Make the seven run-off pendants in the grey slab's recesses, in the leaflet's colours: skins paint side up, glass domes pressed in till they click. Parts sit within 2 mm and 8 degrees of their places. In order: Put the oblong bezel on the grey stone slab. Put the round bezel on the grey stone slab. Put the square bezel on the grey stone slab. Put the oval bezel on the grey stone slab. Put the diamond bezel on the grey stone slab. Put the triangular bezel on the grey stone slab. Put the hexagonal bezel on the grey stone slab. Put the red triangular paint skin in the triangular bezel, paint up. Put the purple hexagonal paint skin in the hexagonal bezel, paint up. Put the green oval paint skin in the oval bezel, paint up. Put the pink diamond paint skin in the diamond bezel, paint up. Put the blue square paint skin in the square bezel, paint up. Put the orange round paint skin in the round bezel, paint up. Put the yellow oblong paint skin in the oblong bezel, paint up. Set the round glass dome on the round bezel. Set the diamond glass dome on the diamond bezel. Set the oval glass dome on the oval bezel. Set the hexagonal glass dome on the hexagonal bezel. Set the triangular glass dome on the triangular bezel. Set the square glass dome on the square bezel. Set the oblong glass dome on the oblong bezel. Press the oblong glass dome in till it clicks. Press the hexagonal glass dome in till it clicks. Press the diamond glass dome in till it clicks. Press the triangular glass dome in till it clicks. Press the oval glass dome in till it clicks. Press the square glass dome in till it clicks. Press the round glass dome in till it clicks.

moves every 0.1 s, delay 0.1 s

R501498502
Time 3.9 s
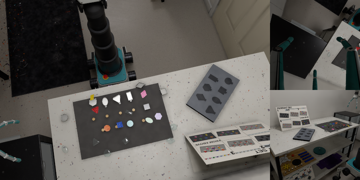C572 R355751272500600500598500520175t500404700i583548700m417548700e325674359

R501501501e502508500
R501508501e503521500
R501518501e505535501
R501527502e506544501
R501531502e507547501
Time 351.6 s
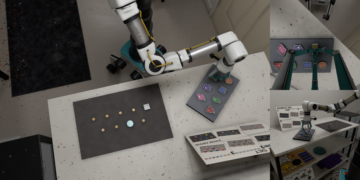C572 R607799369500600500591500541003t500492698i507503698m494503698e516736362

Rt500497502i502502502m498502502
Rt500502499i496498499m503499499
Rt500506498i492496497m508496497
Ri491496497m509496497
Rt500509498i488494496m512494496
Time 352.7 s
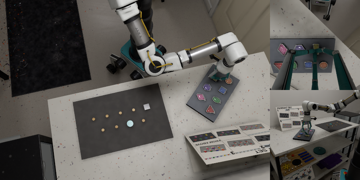C572 R605798367499600500591500541000t500495697i504502697m496502697e515736361

R477497471
R482503477
R488507485
R493507492499500500500
hold
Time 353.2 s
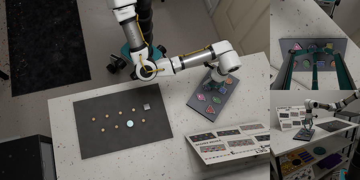C572 R597797356500600501591500541008t500490699i509505700m491505700e506735355

hold
hold
R500497501
hold
R500500501
R499505502
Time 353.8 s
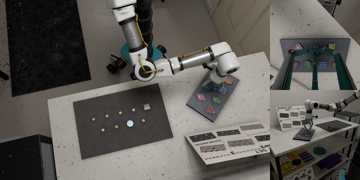C572 R596798355500600500591500541008t500490699i509505700m491505700e505735355

R499509502
R499512502
R499514502i500501500
R499516501
R499516501m499501501
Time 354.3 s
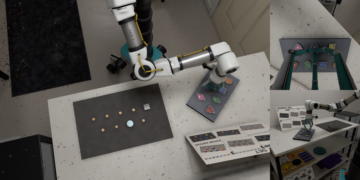C572 R596798355501600499591500541007t500490699i509504699m492504699e505735355

Rt500502500i497499500m503499500
Rt500506498i492496497m508495497
Rt500510497i486493495m514492495
Rt500511496i486492494m514491494
Rt500511497i484492494m515491494
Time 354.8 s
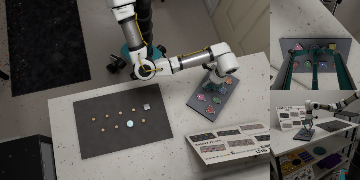C572 R597799354501600499591500541000t500494696i505502696m496503696e505735355

R498509503m515491494
R498500503t500511496i484491493m516491493
R493493496
R485487485t500510497i485492494m514491494
R479484474t500509497i486493494m513492494
R475488469t500508497i487493495m512492495
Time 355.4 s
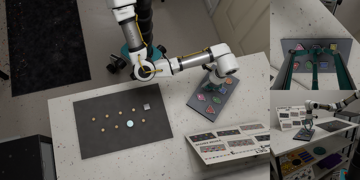C572 R595798353500600500591500541000t500495697i505502697m496503697e504735354

R477496471t500495503i504503503m495503503
R482503477
R488507485t500496502
R494510492
R498510497
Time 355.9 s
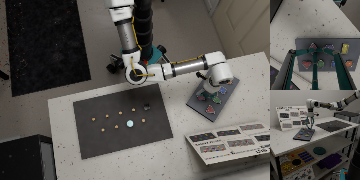C572 R587797342500600500591500541007t500490700i508505699m492505700e496733350

R499507500
R500499501
Ri501501500
Rm498500500
R500499502
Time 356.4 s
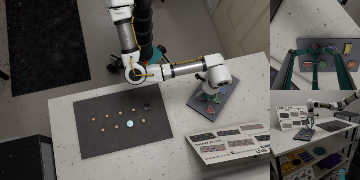C572 R586798341500600500591500541007t500490699i508505699m492505699e495733350

hold
Rt500499500
R500498502
R499496502m501500500
R499499502
R500504502
R500509502
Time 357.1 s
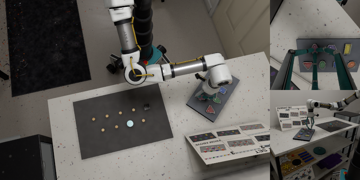C572 R586798341500600500591500541009t500489699i509505699m491505699e495733350

R500511502
R499513502t500503499i497498499m501499500
R499515502t500507498i491495497m506496498
R499515501m507496498
Rt500507498
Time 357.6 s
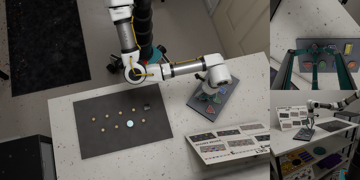C572 R586799341500600499591500541008t500489699i510506699m494503698e495733350

R500514501501500500500
hold
hold
R501504501
R503495497
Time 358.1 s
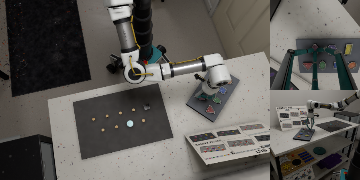C572 R586799341501600500591500541004t500489698i510507698m498501696e495733350

R511489484
R519485469
R524487459t500504499i492496497m502498499
R525493459t500497502i503502502m494503503
R521500466
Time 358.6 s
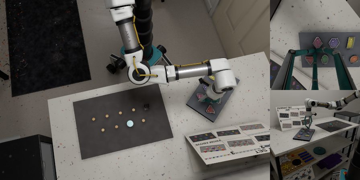C572 R591796332500600500591500541000t500493698i506503698m497502697e501730349

R516505475i502502501m495503502
R509508485
R504507494
hold
hold
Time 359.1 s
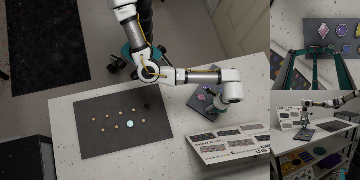C572 R597798322500600501591500541008t500490700i509505699m491505699e509726350

hold
R500499501
Ri501500500
hold
Rt500499500
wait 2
R499497501
hold
R499500501
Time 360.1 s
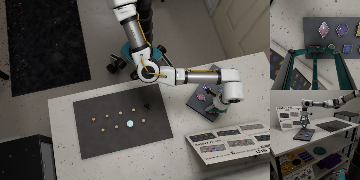C572 R597798322500600500591500541009t500489699i509505699m491505699e509726350

R500505501
R500509501500500501500
R500512502
R500514502i499500501
R499516502i499501500m500500501
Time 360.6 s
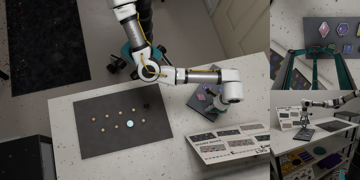C572 R598798322500600500591500541008t500490699i509504699m492504699e510726350

R499516501t500504499i494498499m505497499
Rt500509497i489495496m511494496
Rt500512496i485492494m515491494
Rt500508498i489494496m511493496
Rt500508498i489494496m511493496
Rt500508498i488494496m512493496
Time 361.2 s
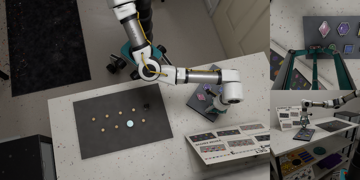C572 R598799321500600499591500541000t500494696i505502696m496502696e511726350

R498509503
R498501504
R503493510m511493496
R511487521t500507498i489495496m511494496
R519485531t500506499i492496497m509495497
R524488536t500495502i504503502m495503502
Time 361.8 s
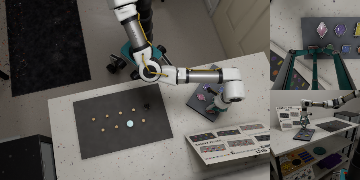C572 R599797325500600500591500541000t500494697i505502697m496502697e511726350

R522496534
R518503527
R512507518
R506510510
R502511505
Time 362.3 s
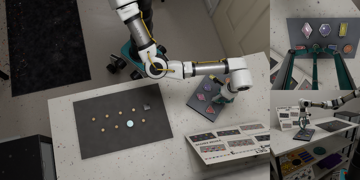C572 R607797336499600500591501541008t500489699i508505699m491505699e517727355

R500512502
R499513502
R499515502i501502501
R499515502t500503499i498500500m503500500
Rt500507497i493498498m507497498
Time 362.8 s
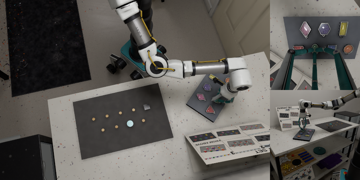C572 R608799336500600500591500541007t500488699i509503698m492503698e518728356

R498515502t500507498
hold
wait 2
R500504504
R501496506
R508490516
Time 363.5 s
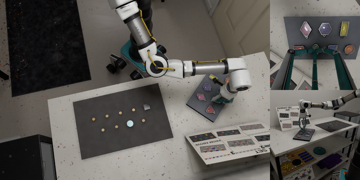C572 R607799335500600499591500541000t500490698i505502696m496501696e519728356

R516485527
R524486536
R524492536t500497501i504503502m496503502
R520500531
R515505523i503502502
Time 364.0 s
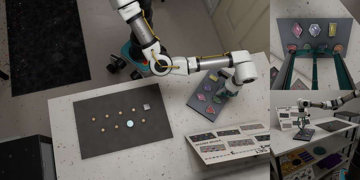C572 R614796345500600500591500541001t500492698i506503697m495503698e523728359

R508509514i501501501
R504511507
R501511503
R500512502
R499515501i499500500m500501500
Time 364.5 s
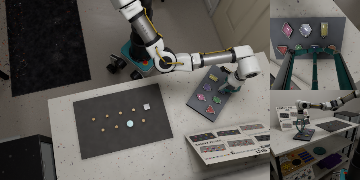C572 R618798350500600500591500541007t500490699i509504699m492504699e527728363

R499517501t500504499i494498498m505498498
Rt500508497i489495496m511495496
Rt500512496i484491494m516491494
Rt500514495i482490492m518490492
Rt500515495i480489491m520489491
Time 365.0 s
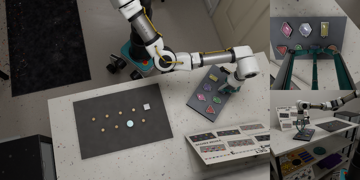C572 R618799350500600500591500541000t500494696i504502696m496502696e527728363

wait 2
R498505503
R500497505i481490492m519490492
R507490514t500513496e504496500
R516485526i482491492m518490492e513493506
R522486533t500510496i485492493m515492493
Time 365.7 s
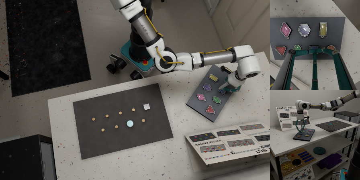C572 R619798352499600500591500541000t500495697i504502697m496502697e528728363

R524492535t500495503i505503503m495503503
R520500529
R515505522t500496502i504503502
R508508514
R504510507
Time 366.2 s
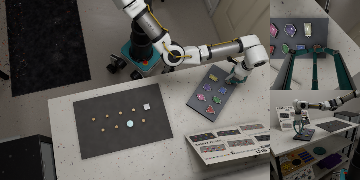C572 R627797364499600500591501541007t500490700i509505700m491505700e535727369

R501508503
hold
R500499501m499502500
hold
hold
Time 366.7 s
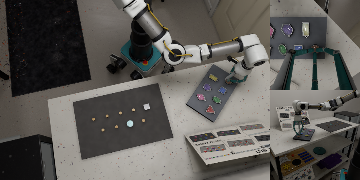C572 R628798364500600500591500541007t500490699i508505699m492504699e536727370

Rm499501501
Ri501501501
R499499501
R499497501
R498498501
R499501501
R499506501m500499500
R500510501i500500499
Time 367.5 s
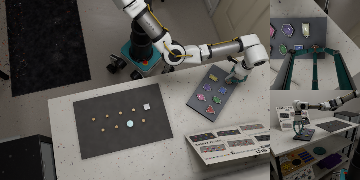C572 R628798364500600500591500541009t500490699i509505700m491506700e536727370

R499513501
R499515501500500500500
R499516502
R498516502t500501500i499500500m501499500
Rt500504499i494497498m506496498
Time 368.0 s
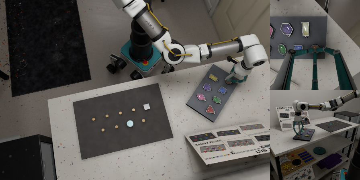C572 R628798364501600500591500541007t500491699i509504698m492505699e536727371

Rt500508497i489494496m511494496
Rt500512496i485491494m516491494
Rt500511497i485492494m515491494
Rt500512496i484491493m517491493
R498507502t500505498i490495496m510495496
R498497503t500486502i509506501m491506501
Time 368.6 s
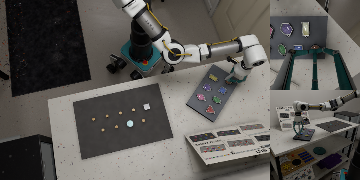C572 R628799364501600499591500541000t500495696i505502696m496502696e537727371

R497483508t500469503i527516503m473516503
R496466516t500467504i531518504m469518504
R494452525t500477501m477513502
R492448532t500492500m491505500
R491453534e500494495
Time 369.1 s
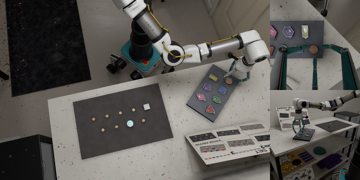C572 R627791368500600500591500541066t500460700i534519700m466519700e535727369

R492460532e502488492
R493470527e502485489
R495480522e502486490
R496489515e501490493
R498495509
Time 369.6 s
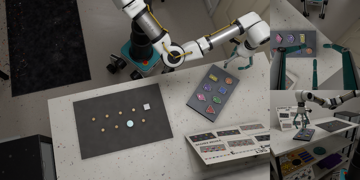C572 R624776380501600500591500541071t500458699i536520700m464521699e535723366

hold
hold
hold
hold
hold
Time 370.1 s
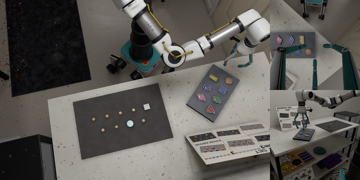C572 R623775381500600500591500541071t500458699i536520700m464521699e535722365

hold
hold
hold
hold
hold
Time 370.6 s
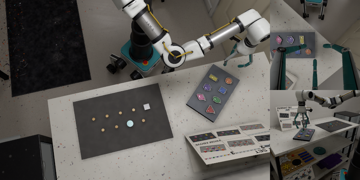C572 R624775381500600500591500541071t500458699i536520700m464521699e535722365

done
